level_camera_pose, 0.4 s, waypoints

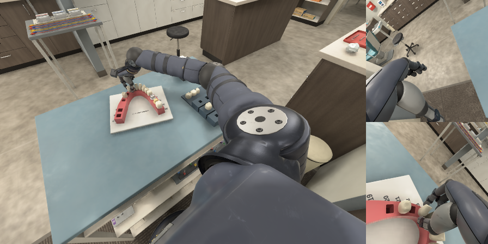R -276 495 607, 0 100 0, -80 0 60, 13, tips 16 27 124, 17 65 126, 6 45 63, -10 43 56, -22 42 51. L -470 253 -9, 0 100 0, 78 0 -62, 96, tips 15 12 123, 21 -106 124, 4 -106 125, -13 -107 122, -28 -104 102. Base. Head -52 52. Camera 563, 0 79 62, 100 0 0
R431624402500600500420500560013t500500500i500500500m500500500r500500500l500500500 L382563248500600500578500438096t500500500i500500500m500500500r500500500l500500500 B500500500 E500500

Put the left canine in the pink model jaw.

R431624402500600500420500560026t500490500i500510500m500498509r500497509l501497506
